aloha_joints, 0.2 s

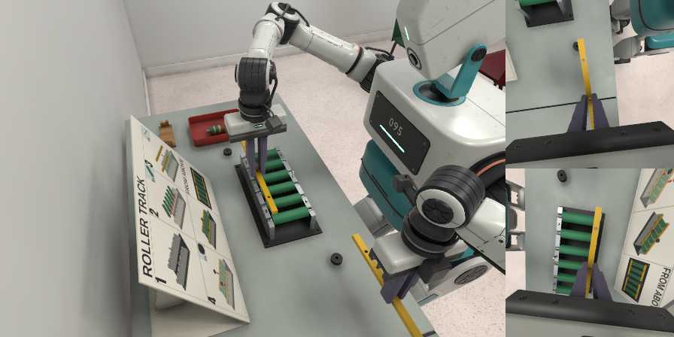R joints 117 23 -99 92 -65 92 -26, 446 -77 918, -1 0 -100, 100 4 -1, 12. L joints 132 73 -101 130 -61 104 -28, 294 293 921, -1 0 -100, -100 -4 1, 12. Torso joints 204. Base. Camera 588 497 1495, -16 -70 -70, -97 25 -3
[2.305, 1.277, -1.768, 2.274, -1.072, 1.820, -0.493, 0.10, 2.048, 0.405, -1.729, 1.597, -1.129, 1.601, -0.449, 0.10, 0.204, 0.000, 0.000, 0.000]

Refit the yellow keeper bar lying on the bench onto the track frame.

[2.305, 1.277, -1.768, 2.273, -1.071, 1.820, -0.493, 0.00, 2.033, 0.402, -1.738, 1.598, -1.151, 1.583, -0.451, 0.00, 0.204, 0.000, 0.000, 0.000]
